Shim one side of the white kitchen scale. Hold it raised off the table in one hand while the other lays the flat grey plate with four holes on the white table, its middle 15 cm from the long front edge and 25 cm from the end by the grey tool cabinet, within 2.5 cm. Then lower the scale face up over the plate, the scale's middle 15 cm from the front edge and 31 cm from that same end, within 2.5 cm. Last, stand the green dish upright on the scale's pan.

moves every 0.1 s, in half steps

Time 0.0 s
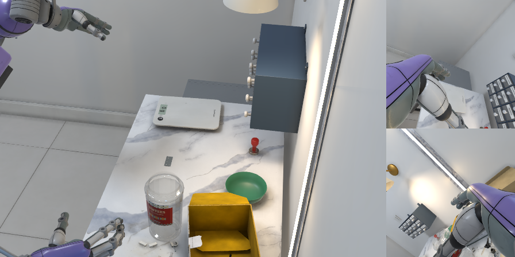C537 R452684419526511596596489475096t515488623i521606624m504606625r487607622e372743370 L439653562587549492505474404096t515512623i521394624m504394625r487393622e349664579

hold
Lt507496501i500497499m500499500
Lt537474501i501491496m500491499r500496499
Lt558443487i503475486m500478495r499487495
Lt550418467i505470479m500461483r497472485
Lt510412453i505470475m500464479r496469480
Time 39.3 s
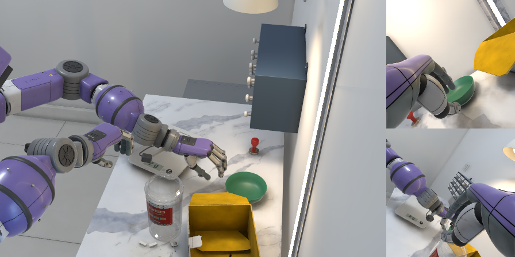C537 R456682467522591535548458577026t515526624i521567625m504567625r488568621e404652363 L516731506551585490416552516026t515474624i521433625m504433625r487432622e412690561

L522534496500504498500
L512516498
hold
hold
hold
L512508498
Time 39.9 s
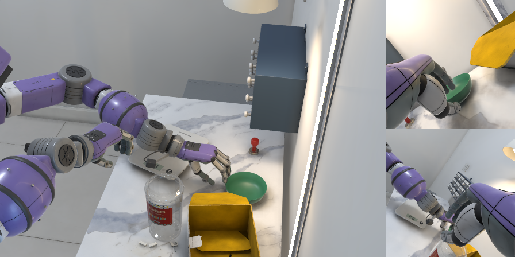C537 R456682467522591535548458577026t515526624i521567625m504567625r488568621e404652363 L519735505552585489417553517026t515474624i521433625m504433625r487432622e414693558

L524516496
L527520493
L521518494
L515516495
L512514498
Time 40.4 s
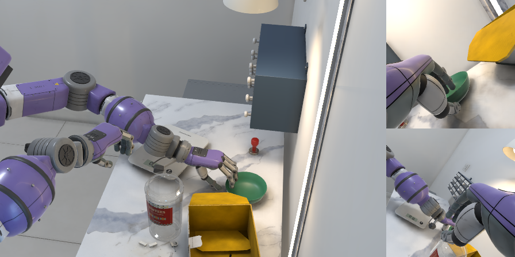C537 R456682467522591535548458577026t515526624i521567625m504567625r488568621e404652363 L524740504552585489417553517026t515474624i521433625m504433625r487432622e418696554

L508510499
hold
hold
hold
Lt500496500i500504500m500505500r500506500
hold
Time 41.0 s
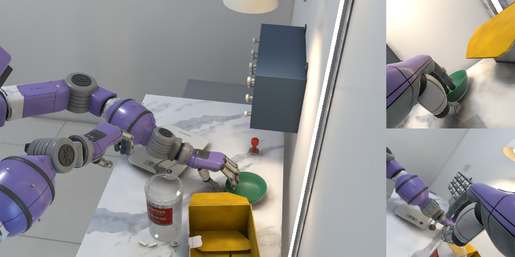C537 R456682467522591535548458577026t515526624i521567625m504567625r488568621e404652363 L525741504552585489417553517023t515472624i521434625m504435625r487435622e418697553

Li500505500m500505500r500506500
Lt500497500i500505500m500505500r500506500
Lt500497500i500505500m500505500r500506500
Lt500497500i500505500m500505500r500506500
Lt500497500i500505500m500505500r500506500
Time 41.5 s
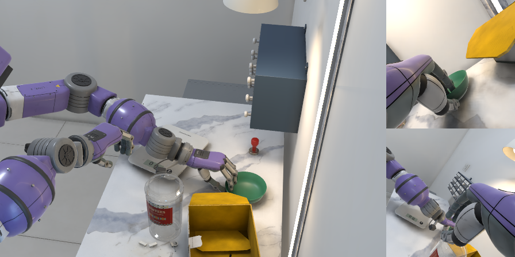C537 R456682467522591535548458577026t515526624i521567625m504567625r488568621e404652363 L525741504552585489417553517010t515467624i521442625m504443625r487444622e418697553

Lt500497500i500505500m500505500r500506500
Lt500496500i500505500m500505500
Lt500496500i500505500m500505500
Lt500498499i500502499m500500499r500503499
Lt501491497i500505497m500501499
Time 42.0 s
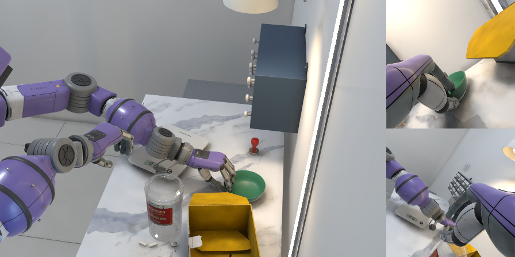C537 R456682467522591535548458577026t515526624i521567625m504567625r488568621e404652363 L525741504552585489417553517004t515466624i521446626m504448625r487449622e418696553

Lt501485494i499508496m500502498r501503499
Lt501484494i499509496r501503499
Li499510497m500503499
Li500510496
Li500511496
